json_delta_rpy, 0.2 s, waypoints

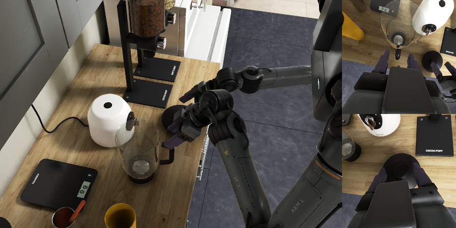R 446 -155 85, 69 16 -71, 22 -97 0, 76. L 435 95 228, 56 3 -83, 6 -100 0, 52. Camera 294 715 1066, 15 -64 -76, -97 -23 1

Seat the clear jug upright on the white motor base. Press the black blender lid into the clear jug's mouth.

{"right": {"position": {"x": 0.0, "y": -0.1, "z": 0.0}}, "left": {"position": {"x": -0.1, "y": 0.0, "z": 0.3}, "rotation": {"roll": -0.1, "pitch": 0.0, "yaw": -0.1}}}
